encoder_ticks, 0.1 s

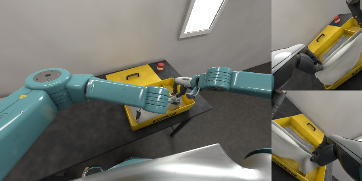R joints 67 82 -80 136 45 -57 57, 392 -296 212, 0 0 -100, 99 16 0, 3, tips 16 32 124, 21 49 125, 6 50 125. L joints 83 -8 -97 103 46 -105 118, 360 -99 212, 0 0 -100, -99 -16 0, 0, tips 17 -34 125, 22 -49 125, 4 -46 125. Torso joints 403. Base. Head -11 50. Camera 114 -15 634, 62 -13 -77, -20 -98 0
2813,2976,1136,3590,2557,1394,2696,3,16,32,124,21,49,125,6,50,125,2998,1952,945,3215,2577,848,3385,0,17,-34,125,22,-49,125,4,-46,125,403,0,0,2048,1918,2622

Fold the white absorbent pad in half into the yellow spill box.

2774,2958,1111,3565,2472,1434,2735,0,20,68,107,17,25,113,5,39,119,2936,1953,933,3192,2495,841,3358,0,19,-71,107,18,-25,112,5,-35,119,403,0,0,2048,1918,2622
